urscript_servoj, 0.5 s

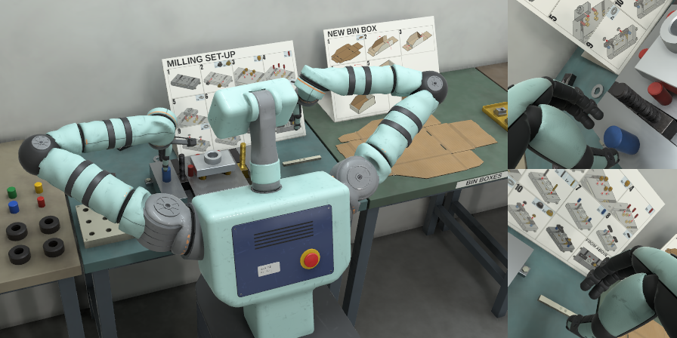R joints 152 92 -95 140 -120 107 -124, 421 -212 203, 0 0 -100, 97 -24 0, 28, tips 13 19 105, 20 59 105, 6 60 105. L joints 116 79 -78 137 101 -90 106, 471 140 110, -1 1 -100, -98 18 1, 32, tips 12 -17 104, 20 -62 105, 5 -62 105. Torso joints 115. Base. Camera -892 449 1135, 74 -31 -60, -36 -93 4
servoj([2.6451, 1.6043, -1.6591, 2.4414, -2.0957, 1.8686, -2.1674]) # right
rq_move(166) # right
set_thumb([0.013, 0.019, 0.105]) # right
set_index([0.020, 0.059, 0.105]) # right
set_middle([0.006, 0.060, 0.105]) # right
servoj([2.0309, 1.3744, -1.3547, 2.3943, 1.7549, -1.5707, 1.8477]) # left
rq_move(152) # left
set_thumb([0.012, -0.017, 0.104]) # left
set_index([0.020, -0.062, 0.105]) # left
set_middle([0.005, -0.062, 0.105]) # left
set_torso([0.115])
set_base([0.000, 0.000, 0.0000])

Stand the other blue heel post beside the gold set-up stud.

servoj([2.6443, 1.6051, -1.6595, 2.4410, -2.0960, 1.8677, -2.1680]) # right
servoj([1.9253, 1.7926, -1.2779, 2.4399, 1.8319, -1.3794, 1.4137]) # left
rq_move(146) # left
set_thumb([0.013, -0.016, 0.104]) # left
set_index([0.020, -0.063, 0.105]) # left
set_middle([0.005, -0.063, 0.105]) # left
set_base([0.000, 0.000, -0.0003])
